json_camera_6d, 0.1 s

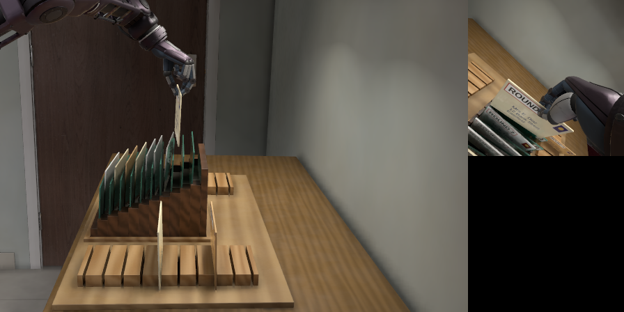R -124 -147 1281, 1 97 25, 99 -3 10, 0, tips 12 33 104, 19 44 105, 6 45 105, -9 36 47, -18 35 42. Base. Camera 521, 4 -96 -26
{"arm": {"position": [-0.124, -0.147, 1.281], "rotation": [-0.110, -0.244, 0.963, 0.994, -0.032, 0.105], "gripper": 0.000, "thumb": [0.012, 0.033, 0.104], "index": [0.019, 0.044, 0.105], "middle": [0.006, 0.045, 0.105], "ring": [-0.009, 0.036, 0.047], "little": [-0.018, 0.035, 0.042]}, "base": [0.000, 0.000, 0.000]}

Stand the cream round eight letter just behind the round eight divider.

{"arm": {"position": [-0.124, -0.146, 1.281], "rotation": [-0.096, -0.243, 0.965, 0.995, -0.037, 0.090], "gripper": 0.000, "thumb": [0.014, 0.042, 0.100], "index": [0.018, 0.037, 0.102], "middle": [0.005, 0.040, 0.102], "ring": [-0.009, 0.035, 0.047], "little": [-0.018, 0.035, 0.043]}, "base": [0.000, 0.000, 0.000]}
